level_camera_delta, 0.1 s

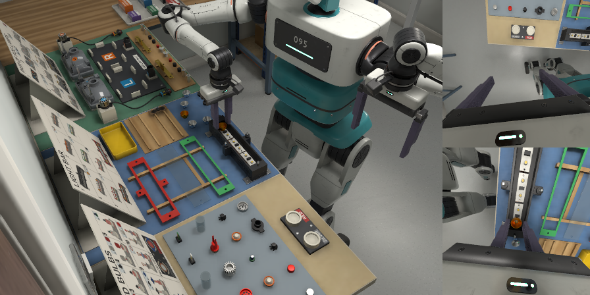R -20 1020 1111, 0 100 0, -86 0 -51, 36. L 373 766 771, 0 100 0, -68 0 73, 128. Base. Camera 1908, -2 72 70, 100 2 0

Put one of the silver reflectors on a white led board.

R490487513500490500506 L500500500 B500500500
